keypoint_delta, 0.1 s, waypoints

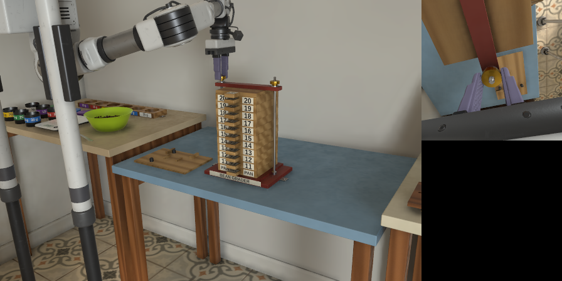R 27 204 1367, -1 100 -1, -59 -2 -81, 29. Base. Camera 535, -1 30 95, 100 4 0

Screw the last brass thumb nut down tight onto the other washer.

R500500500486500475513500525 B500499500
